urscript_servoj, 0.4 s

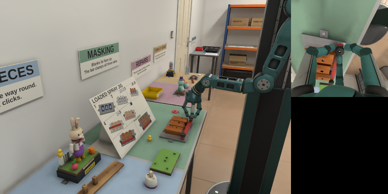R joints 97 5 85 -7 -51 -166, 25 -398 47, 4 -2 -100, 30 95 -1, 30, tips 0 -23 153, 20 12 153, -20 12 152. Torso joints 811. Base. Camera 1179 -212 601, -86 -36 -36, -39 92 0
servoj([1.6961, 0.0921, 1.4905, -0.1155, -0.8833, -2.9026])
rq_move(203)
set_thumb([0.000, -0.023, 0.153])
set_index([0.020, 0.012, 0.153])
set_middle([-0.020, 0.012, 0.152])
set_torso([0.811])
set_base([0.000, 0.000, 0.0000])

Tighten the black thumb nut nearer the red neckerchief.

servoj([1.6957, 0.0926, 1.4891, -0.1165, -0.8827, -2.9025])
rq_move(238)
set_thumb([0.000, -0.018, 0.153])
set_index([0.016, 0.009, 0.153])
set_middle([-0.017, 0.010, 0.153])
set_base([0.000, 0.000, 0.0004])
